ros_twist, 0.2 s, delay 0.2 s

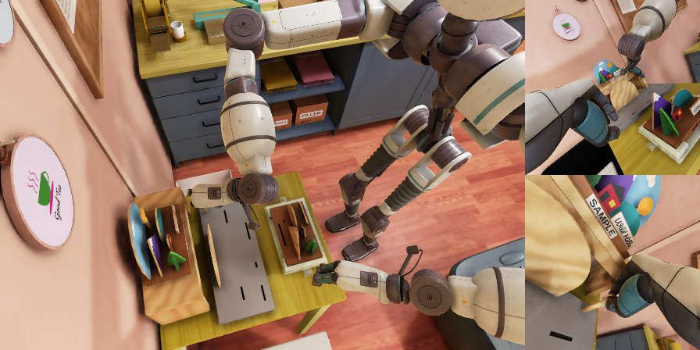R 778 -56 113, 9 -50 -86, 92 -28 26, 0, tips 22 47 153, 25 68 155, 9 54 92. L 557 318 146, 35 -32 -88, -77 44 -46, 13, tips 21 -41 153, 30 -74 155, 6 -75 154. Base. Camera 818 464 1039, -23 -48 -85, -91 41 1

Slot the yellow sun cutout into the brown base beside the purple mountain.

right_twist: {linear: {x: 0.000, y: 0.000, z: 0.054}, angular: {x: 0.00, y: 0.00, z: 0.00}}
right_gripper: {position: 0.000}
right_thumb: {thumb_x: 0.000, thumb_y: 0.000, thumb_z: 0.000}
right_index: {index_x: 0.000, index_y: 0.000, index_z: 0.000}
right_middle: {middle_x: 0.000, middle_y: 0.001, middle_z: -0.018}
left_twist: {linear: {x: 0.000, y: 0.000, z: 0.000}, angular: {x: 0.00, y: 0.00, z: 0.00}}
left_gripper: {position: 0.013}
left_thumb: {thumb_x: 0.000, thumb_y: 0.000, thumb_z: 0.000}
left_index: {index_x: 0.000, index_y: 0.000, index_z: 0.000}
left_middle: {middle_x: 0.000, middle_y: 0.000, middle_z: 0.000}
cmd_vel: {linear: {x: 0.000, y: 0.000}, angular: {z: 0.00}}
